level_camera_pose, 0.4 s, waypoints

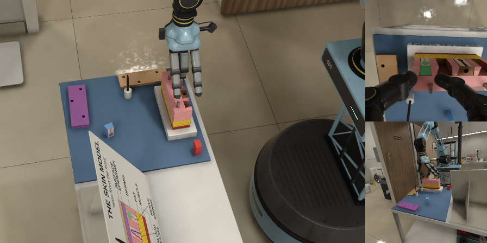R 80 1262 1171, 0 100 -7, 23 -6 -97, 25, tips 0 -25 176, 30 118 163, 0 23 178, -30 113 167. Camera 2237, 6 79 61, 100 -7 0
R520816543500600493523494403025t500500500i500500500m500500500r500500500

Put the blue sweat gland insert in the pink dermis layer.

R508810532492600505492504400033t500496500i500508494m500504500r500508494
